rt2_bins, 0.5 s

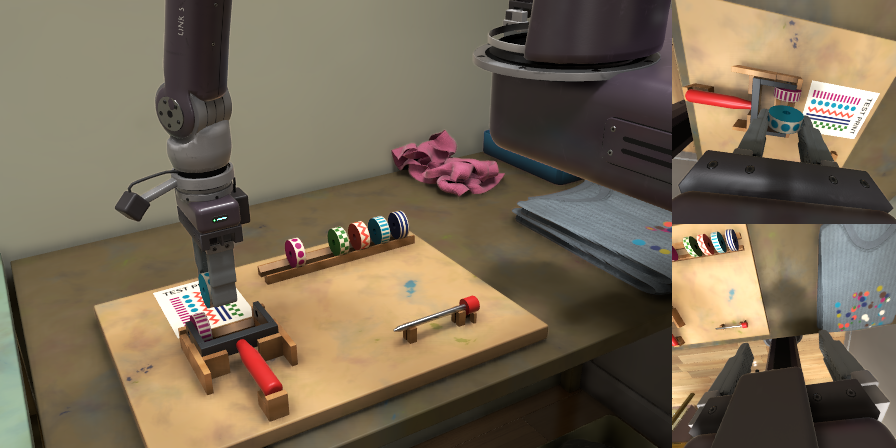R 339 -88 314, 0 0 -100, 0 -100 0, 94. L 415 358 110, 0 0 -100, 100 -6 0, 42. Base. Camera -295 588 529, 79 -44 -43, -51 -86 -4

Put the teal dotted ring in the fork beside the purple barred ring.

0 128 128 128 128 128 128 0 129 128 106 128 128 128 168 128 128 128
